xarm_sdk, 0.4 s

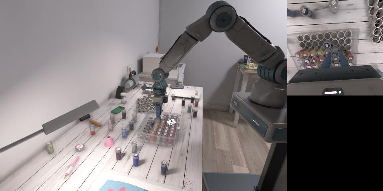R 586 -34 829, 0 1 -100, -23 -97 -1, 26. Base. Camera 629 804 1276, 4 -93 -37, -100 -5 0
arm.set_servo_cartesian([586.3, -33.5, 828.9, -179.7, 0.2, -13.1])
arm.set_gripper_position(201)
base.move(0.0, 0.0, 0.0)

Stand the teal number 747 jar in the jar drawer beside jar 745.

arm.set_servo_cartesian([585.8, -34.2, 817.5, -179.6, 0.1, -13.2])
arm.set_gripper_position(171)
